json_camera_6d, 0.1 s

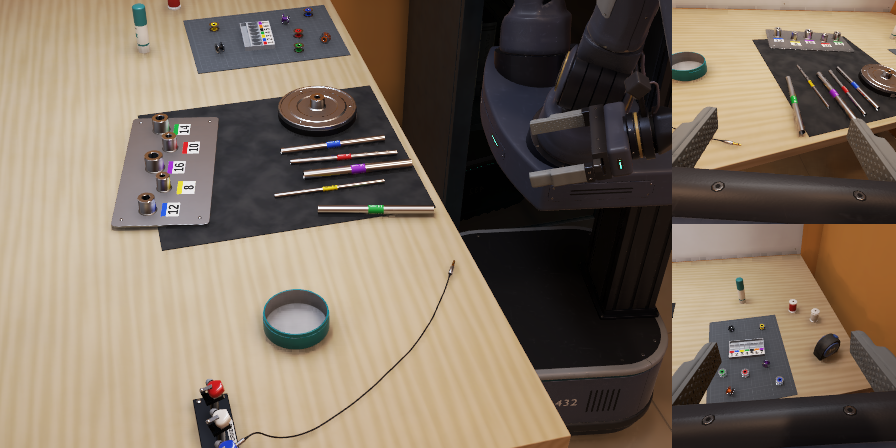R 96 -694 1827, -92 31 24, -6 -72 69, 110. L 283 -101 1356, -93 14 33, 15 -66 74, 110. Camera 945, 0 -78 -63
{"right": {"position": [0.096, -0.694, 1.827], "rotation": [-0.390, -0.620, -0.681, -0.064, -0.719, 0.692], "gripper": 0.110}, "left": {"position": [0.283, -0.101, 1.356], "rotation": [-0.320, -0.738, -0.594, 0.154, -0.660, 0.736], "gripper": 0.110}}

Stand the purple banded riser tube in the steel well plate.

{"right": {"position": [0.096, -0.694, 1.826], "rotation": [-0.390, -0.620, -0.681, -0.064, -0.719, 0.692], "gripper": 0.110}, "left": {"position": [0.281, -0.101, 1.359], "rotation": [-0.328, -0.740, -0.587, 0.167, -0.657, 0.735], "gripper": 0.110}}
